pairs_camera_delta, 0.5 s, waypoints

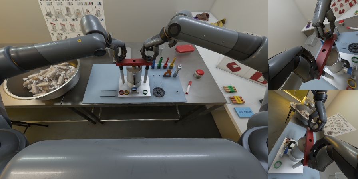R 86 -185 560, 1 54 84, -92 -32 22, 28, tips 17 26 123, 26 69 124, 6 71 124, -13 40 64. L -82 -182 559, 0 54 84, -55 70 -45, 27, tips 18 -25 123, 25 -67 124, 6 -69 124, -13 -40 63. Base. Head 0 58. Camera 652, 0 -52 -85

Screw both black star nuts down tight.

R: position x=+0 y=-2 z=+2 rotation rx=+0.6 ry=+28.8 rz=+47.2 grip=-15 thumb thumb_x=+1 thumb_y=+14 thumb_z=-4 index index_x=-1 index_y=-9 index_z=-2 middle middle_x=+0 middle_y=-10 middle_z=-3 ring ring_x=+0 ring_y=+1 ring_z=-6 | L: position x=-1 y=-1 z=+0 rotation rx=+0.4 ry=+29.1 rz=+46.6 grip=-15 thumb thumb_x=-1 thumb_y=-16 thumb_z=-4 index index_x=-1 index_y=+9 index_z=-3 middle middle_x=+0 middle_y=+11 middle_z=-3 ring ring_x=+0 ring_y=-1 ring_z=-5 | base forward=+0 left=+0 turn_left=+0.0
